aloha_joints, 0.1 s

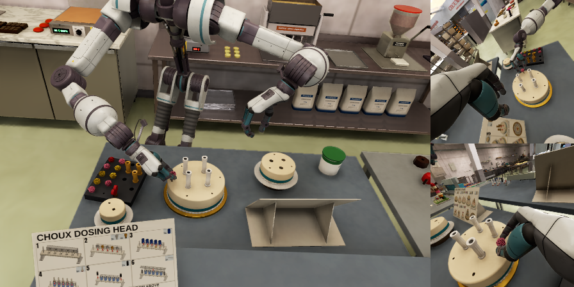R joints 73 17 -77 87 80 -38 25, 597 273 129, -47 50 -73, 72 69 0, 7, tips 22 40 153, 24 80 154, 9 55 79. L joints -16 72 50 111 103 -76 -38, 492 562 374, 0 0 -100, -71 71 0, 28, tips 21 -34 153, 30 -82 155, 6 -82 155. Torso joints 494. Base. Camera 1443 704 1021, -76 -23 -61, -35 93 8
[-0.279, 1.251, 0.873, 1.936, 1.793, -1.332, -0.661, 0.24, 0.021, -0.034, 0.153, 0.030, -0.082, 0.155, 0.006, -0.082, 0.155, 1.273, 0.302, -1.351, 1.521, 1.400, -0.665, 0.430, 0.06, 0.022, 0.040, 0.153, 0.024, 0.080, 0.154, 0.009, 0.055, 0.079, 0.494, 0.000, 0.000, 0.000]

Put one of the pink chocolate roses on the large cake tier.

[-0.279, 1.251, 0.874, 1.937, 1.793, -1.332, -0.660, 0.24, 0.021, -0.033, 0.153, 0.030, -0.082, 0.155, 0.006, -0.083, 0.154, 1.272, 0.303, -1.351, 1.522, 1.396, -0.664, 0.431, 0.00, 0.023, 0.050, 0.150, 0.025, 0.070, 0.152, 0.009, 0.055, 0.079, 0.494, 0.000, 0.000, 0.000]
